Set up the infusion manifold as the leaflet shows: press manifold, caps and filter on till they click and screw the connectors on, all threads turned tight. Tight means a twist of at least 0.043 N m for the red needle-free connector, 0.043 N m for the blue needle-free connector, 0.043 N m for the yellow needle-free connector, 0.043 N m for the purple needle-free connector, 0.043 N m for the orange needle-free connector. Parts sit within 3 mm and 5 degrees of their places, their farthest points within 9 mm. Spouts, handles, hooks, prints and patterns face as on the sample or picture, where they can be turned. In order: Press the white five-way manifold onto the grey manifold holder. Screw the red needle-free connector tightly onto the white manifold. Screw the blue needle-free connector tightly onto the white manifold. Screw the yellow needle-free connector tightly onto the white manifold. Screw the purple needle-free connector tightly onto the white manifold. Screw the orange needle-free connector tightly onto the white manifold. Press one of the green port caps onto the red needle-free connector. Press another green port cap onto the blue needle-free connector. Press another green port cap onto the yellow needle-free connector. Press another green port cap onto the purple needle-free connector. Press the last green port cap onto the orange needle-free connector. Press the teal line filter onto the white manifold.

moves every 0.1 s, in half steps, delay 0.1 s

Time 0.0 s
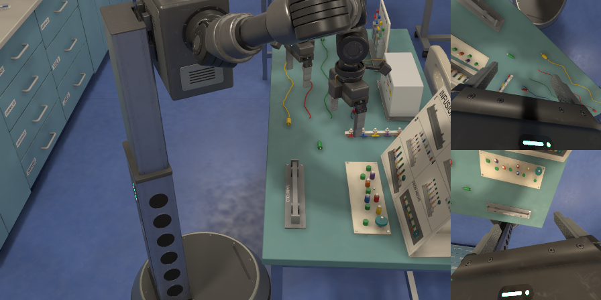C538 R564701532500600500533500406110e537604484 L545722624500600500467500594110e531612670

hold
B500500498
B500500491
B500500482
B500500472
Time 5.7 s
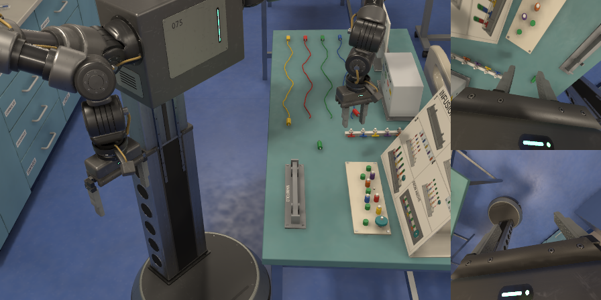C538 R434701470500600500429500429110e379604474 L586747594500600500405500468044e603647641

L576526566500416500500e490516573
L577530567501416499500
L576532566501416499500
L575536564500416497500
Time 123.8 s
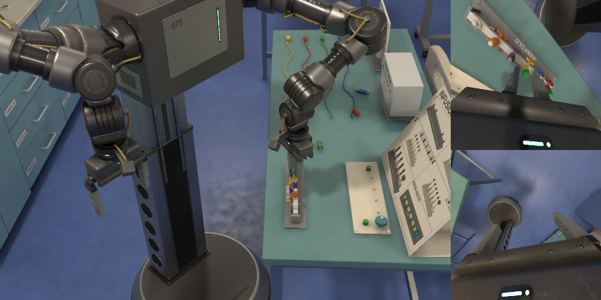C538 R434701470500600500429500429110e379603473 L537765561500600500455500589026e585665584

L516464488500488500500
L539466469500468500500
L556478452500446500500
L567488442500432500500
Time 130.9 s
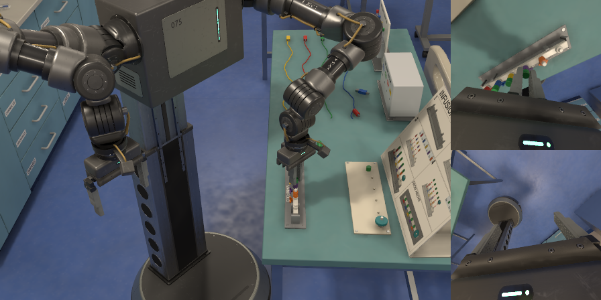C538 R434701471500600500429500429110e379604473 L537765551500600500425500434014e582668580

hold
hold
hold
L501500501500500500512
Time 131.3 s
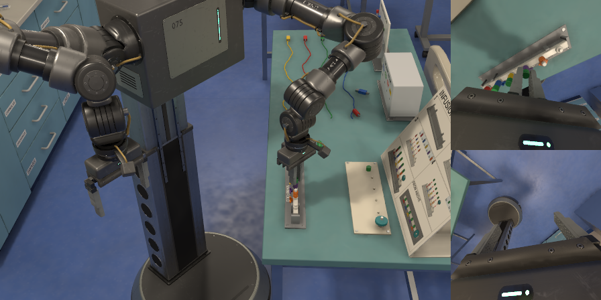C538 R434701470500600500429500429110e379604473 L537765551500600500425500434014e582668580

hold
hold
hold
L500496500
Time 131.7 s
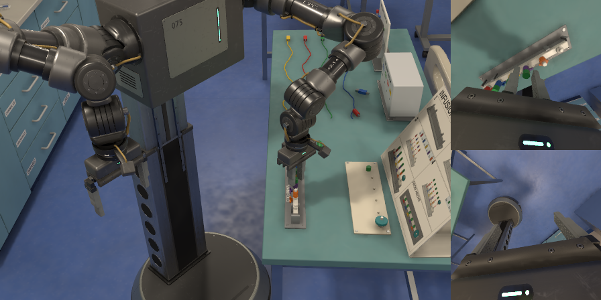C538 R434701470500600500429500429110e379603473 L537765551500600500425500434026e582668581

L500480500
L508466503
L536462518
L567470533
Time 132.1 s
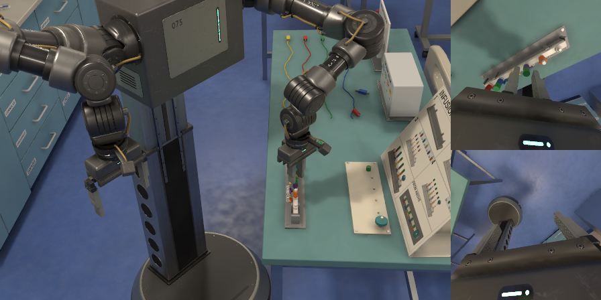C538 R434701470500600500429500429110e379603473 L538761551500600500425500434026e584664582

L595482548
L605492552e553474591
L610500555
L610500552
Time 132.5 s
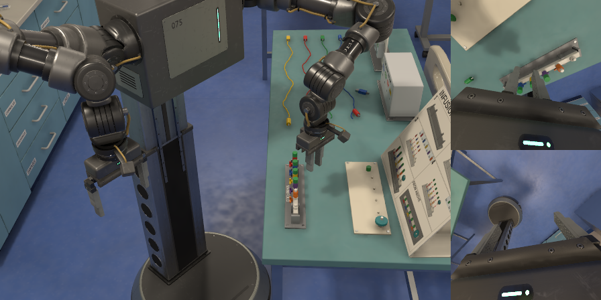C538 R434701470500600500429500429110e379604473 L553758559500600500425500434026e593660595

L608502552
L608502552
L606508551
L605520552
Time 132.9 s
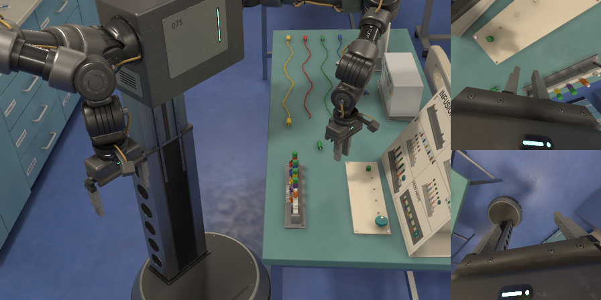C538 R434701470500600500429500429110e379604473 L577758570499600500425500434026e601657618

L596538546
L580554540e503522535
L552556525
L525550512
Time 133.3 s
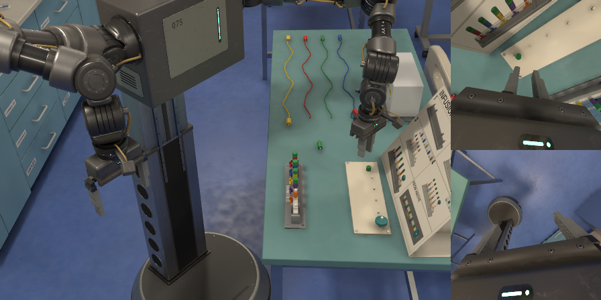C538 R434701471500600500429500429110e379603473 L595766578499600500425500434026e602661627

L507530502
hold
hold
hold
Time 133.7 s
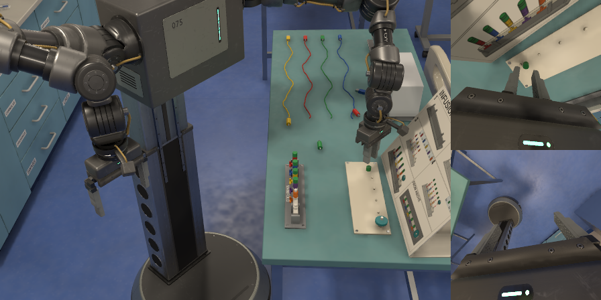C538 R434701470500600500429500429110e379603473 L597771579500600500425500434026e602664627

hold
L500518500
L500536500
L500546500
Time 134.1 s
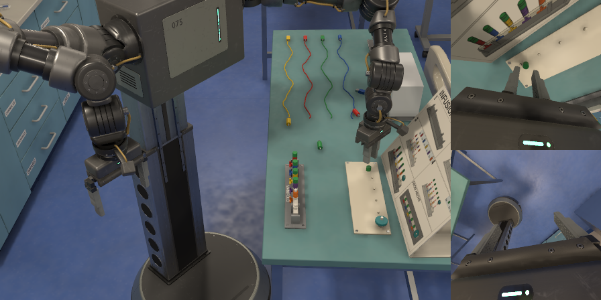C538 R434701470500600500429500429110e379603473 L597772579500600500425500434026e602664626

L500538500
L500526500
L500512500
L500504500
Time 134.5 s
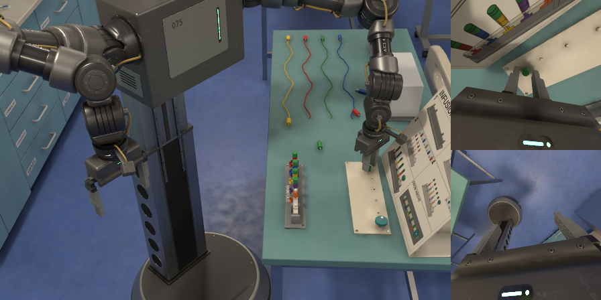C538 R434701470500600500429500429110e379603473 L597780579500600500425500434026e601670625

hold
L500500500500500500474
hold
hold
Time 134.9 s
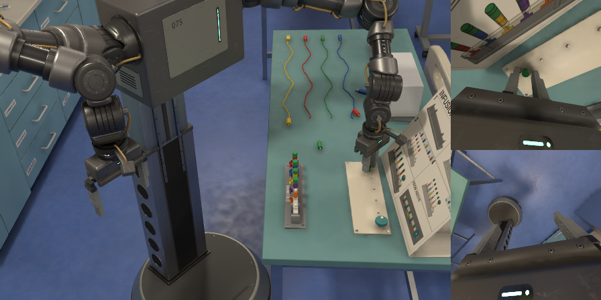C538 R434701470500600500429500429110e379603473 L597780579500600500425500434017e601670625

hold
L500496500
L500478500
L499452499
L490422495
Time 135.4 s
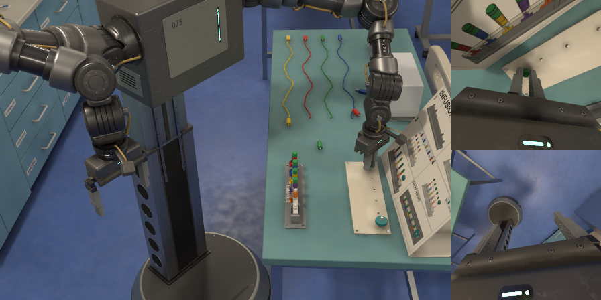C538 R434701470500600500429500429110e379603473 L597778579500600500425500434014e601667626

L476406487
L453414470e503446480
L430436456
L412462442
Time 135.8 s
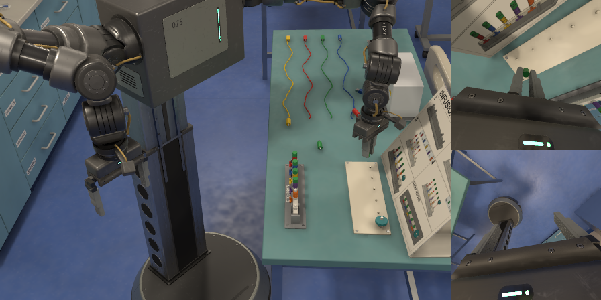C538 R434701471500600500429500429110e379604473 L591761575500600500425500434014e602657623

L405482438
L403496438500500500500
L401500439
L401500437e462508399
